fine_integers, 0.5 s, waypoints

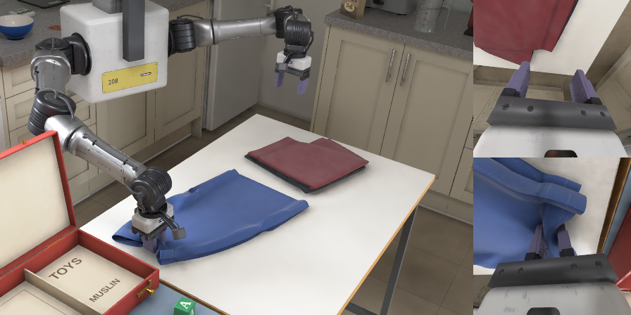R 676 -303 17, -1 7 -100, 23 -97 -7, 20. L 485 330 229, 0 0 -100, -97 -26 0, 71. Base. Camera 1677 -999 969, -63 60 -50, 65 76 8
67600,-30300,1738,-30478,-3614,82,1994,48469,32964,22899,24888,-19170,9,7066,0,0,0

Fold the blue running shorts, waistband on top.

67272,-29580,1447,-30484,-3632,89,596,48390,33040,22925,24916,-19194,79,7066,23,-12,-5
